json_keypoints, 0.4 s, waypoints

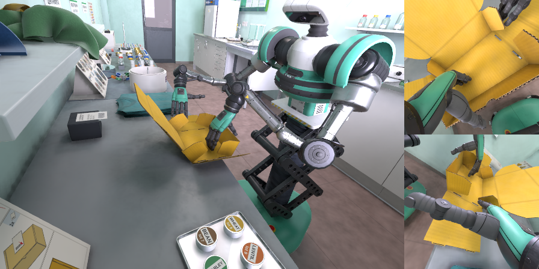R 498 -251 808, 1 1 -100, 19 98 1, 96, tips 122 1 32, 26 141 100, 3 152 103, -18 145 97, -39 122 87. L 398 24 816, -33 -1 -94, -94 -3 33, 96, tips 15 12 123, 21 -105 125, 4 -106 125, -13 -107 121, -28 -104 102. Base. Camera 733 662 1244, -31 -81 -50, -95 32 7
{"right": {"points": [496.4, -251.8, 928.1, 486.4, -307.7, 807.6, 508.7, -193.9, 808.7], "thumb": [122.0, 0.8, 31.7], "index": [26.0, 141.4, 99.9], "middle": [2.9, 152.3, 103.2], "ring": [-17.9, 144.5, 97.4], "little": [-39.4, 122.0, 86.7]}, "left": {"points": [436.8, 25.2, 929.6, 342.8, 22.5, 835.2, 452.3, 26.0, 797.2], "thumb": [15.0, 12.0, 122.7], "index": [20.8, -104.6, 124.6], "middle": [3.8, -106.5, 125.1], "ring": [-12.7, -106.6, 121.4], "little": [-28.2, -104.5, 102.1]}, "base": [0.0, 0.0, 0.000]}

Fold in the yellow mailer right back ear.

{"right": {"points": [477.6, -201.9, 936.9, 450.2, -264.1, 822.2, 496.7, -158.3, 812.4], "thumb": [121.7, 1.0, 31.5], "index": [26.3, 142.5, 97.9], "middle": [4.0, 152.7, 102.3], "ring": [-18.0, 144.6, 97.2], "little": [-39.4, 122.6, 85.5]}, "left": {"points": [441.3, 26.2, 918.9, 344.3, 23.7, 827.7, 452.0, 26.7, 786.1], "thumb": [14.7, 12.5, 123.0], "index": [20.8, -105.4, 124.0], "middle": [4.0, -128.1, 119.9], "ring": [-12.8, -106.4, 121.5], "little": [-28.6, -104.5, 101.8]}, "base": [0.0, 0.1, 0.000]}
